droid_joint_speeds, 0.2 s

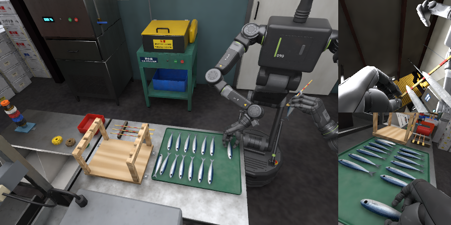R joints 53 27 -77 89 16 -98 146, 535 -189 19, 42 9 -90, 20 -98 0, 16, tips 15 25 124, 15 69 125, 7 44 74, -10 40 66, -22 39 60. L joints 56 19 -48 57 -16 90 89, 457 17 316, -39 -90 -18, 15 13 -98, 0, tips 15 -41 125, 23 -54 125, 5 -54 125, -13 -52 122, -27 -51 110. Torso joints 379. Base. Camera 1227 -188 876, -66 -33 -68, -39 92 -7

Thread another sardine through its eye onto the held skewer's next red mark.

[0.00, 0.00, 0.00, -0.01, 0.00, 0.00, 0.00, 0.90, 0.000, 0.010, 0.000, 0.000, -0.010, 0.000, 0.000, 0.000, 0.000, 0.000, 0.000, 0.000, 0.000, 0.000, 0.000, 0.00, -0.01, 0.00, -0.01, 0.00, 0.01, 0.00, 1.00, 0.000, 0.000, 0.000, 0.000, 0.000, 0.000, 0.000, 0.000, 0.000, 0.000, 0.000, 0.000, 0.000, 0.000, 0.000, 0.000, 0.000, 0.000, 0.00]
